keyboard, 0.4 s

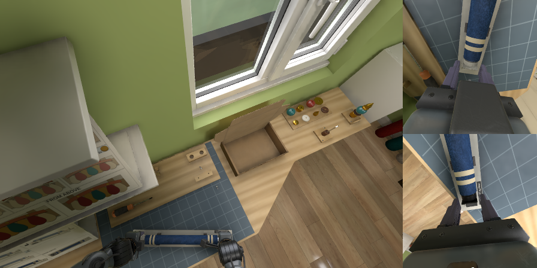R 95 918 -162, -1 100 1, -1 -1 100, 46. L -279 916 -160, -1 100 0, -1 0 -100, 46. Base. Head 0 69. Camera 987, 0 93 36, 100 0 0

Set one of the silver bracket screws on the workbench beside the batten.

L> d7 r43 w17 q8 x27
